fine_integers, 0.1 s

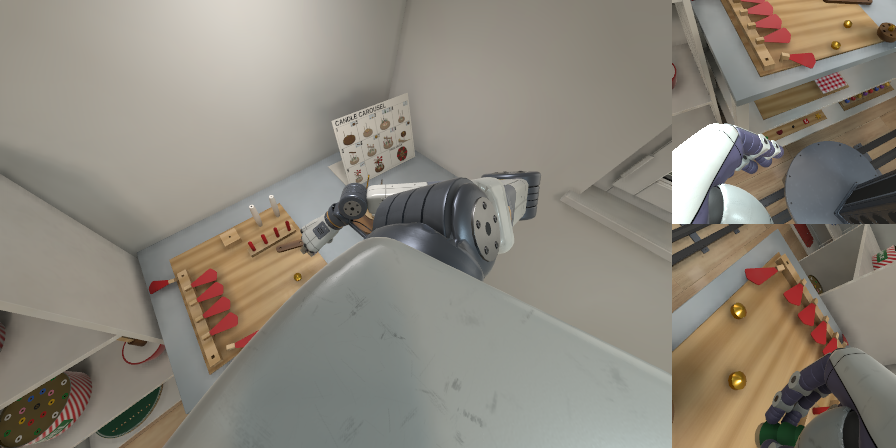R 321 -318 909, 28 -15 -95, 35 94 -4, 13, tips 16 31 124, 23 57 125, 6 60 126, -10 42 60, -21 40 54. L 152 332 1006, -57 -37 -74, -79 49 37, 96, tips 15 12 123, 21 -106 124, 4 -106 125, -13 -107 122, -28 -104 102. Base. Head -58 55. Camera 89 -62 1521, 30 -49 -82, -85 -53 0
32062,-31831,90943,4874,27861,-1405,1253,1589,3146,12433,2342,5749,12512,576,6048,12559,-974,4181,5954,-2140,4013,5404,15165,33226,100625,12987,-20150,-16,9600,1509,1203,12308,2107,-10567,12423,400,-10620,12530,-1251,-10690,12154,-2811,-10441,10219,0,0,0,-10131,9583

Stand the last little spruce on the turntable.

28707,-37228,93711,3077,28129,-1201,0,1491,3648,12332,2363,5602,12487,566,5684,12422,-1050,4199,5982,-2107,4014,5405,15136,33262,100624,12983,-20158,-27,9600,1508,1203,12308,2107,-10566,12423,400,-10620,12530,-1251,-10690,12154,-2811,-10441,10219,-2,-15,0,-10114,9584
